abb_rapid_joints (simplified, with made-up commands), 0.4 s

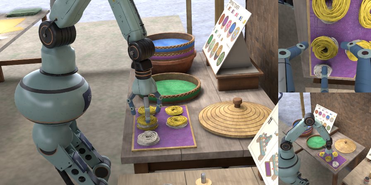R joints 38 33 114 9 28 -21, 337 -281 62, -1 0 -100, 91 -41 0, 89, tips 0 -52 147, 45 26 146, -45 26 146. Torso joints 287. Base. Camera 387 -1579 690, -5 92 -38, 100 2 -8
MoveAbsJ [37.9,33.1,113.8,8.9,28.0,-21.4], v10, fine, tool0;
g_MoveTo 88.7;
Set_thumb [0.0,-52.4,146.6];
Set_index [45.2,26.3,146.3];
Set_middle [-45.3,26.0,146.3];
Set_torso [287.4];
Set_base [0.0,0.0,0.0];

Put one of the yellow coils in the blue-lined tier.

MoveAbsJ [37.7,35.8,113.6,9.7,25.4,-22.2], v60, fine, tool0;
g_MoveTo 75.3;
Set_thumb [0.0,-47.6,146.6];
Set_index [41.6,24.0,146.3];
Set_middle [-41.7,23.7,146.3];
